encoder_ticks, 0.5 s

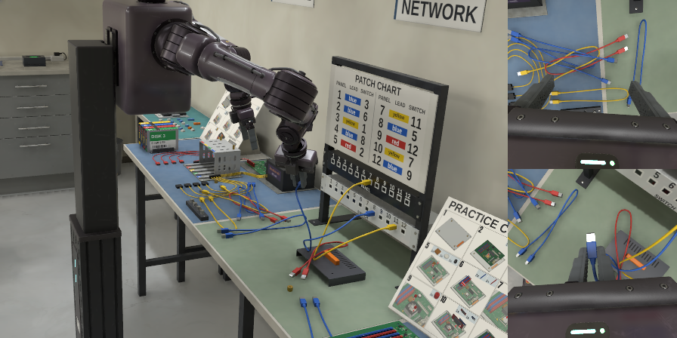R joints 66 64 -94 119 -41 -25 89, 446 -150 228, 37 32 -88, 65 -76 0, 13. L joints 98 53 -118 119 -59 -18 141, 445 197 258, 25 -5 -97, -18 -98 0, 110. Torso joints 923. Base. Camera -387 -1567 805, 41 85 -31, 91 -42 4
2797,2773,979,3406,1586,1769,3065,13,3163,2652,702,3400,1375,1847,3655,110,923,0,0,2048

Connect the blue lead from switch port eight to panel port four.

2834,2644,1032,3353,1431,1646,3408,0,3161,2652,701,3399,1378,1845,3653,110,924,0,0,2048
